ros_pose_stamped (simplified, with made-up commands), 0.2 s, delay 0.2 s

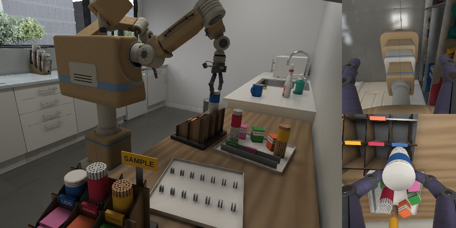R 294 -491 1081, -1 3 -100, 99 -13 -1, 47, tips 0 -33 146, 0 31 146. L 348 -5 1112, 0 0 -100, 0 -100 0, 126, tips 0 75 146, 0 -74 147. Base. Camera -720 -841 1309, 81 49 -32, 52 -85 3
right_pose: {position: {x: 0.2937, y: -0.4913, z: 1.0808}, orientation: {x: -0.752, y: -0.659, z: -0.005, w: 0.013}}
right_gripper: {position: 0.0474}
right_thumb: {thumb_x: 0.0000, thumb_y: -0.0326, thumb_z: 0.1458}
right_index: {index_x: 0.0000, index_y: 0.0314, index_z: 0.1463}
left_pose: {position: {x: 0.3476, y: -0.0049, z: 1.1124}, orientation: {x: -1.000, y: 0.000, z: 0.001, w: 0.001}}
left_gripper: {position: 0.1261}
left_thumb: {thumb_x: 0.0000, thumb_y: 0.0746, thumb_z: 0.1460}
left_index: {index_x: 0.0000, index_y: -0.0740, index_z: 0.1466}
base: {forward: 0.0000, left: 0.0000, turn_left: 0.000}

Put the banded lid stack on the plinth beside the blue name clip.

right_pose: {position: {x: 0.2940, y: -0.4907, z: 1.0236}, orientation: {x: -0.752, y: -0.659, z: -0.005, w: 0.012}}
right_gripper: {position: 0.0324}
right_thumb: {thumb_x: 0.0000, thumb_y: -0.0234, thumb_z: 0.1439}
right_index: {index_x: 0.0000, index_y: 0.0176, index_z: 0.1434}
left_pose: {position: {x: 0.3477, y: -0.0050, z: 1.1122}, orientation: {x: -1.000, y: 0.000, z: 0.001, w: 0.001}}
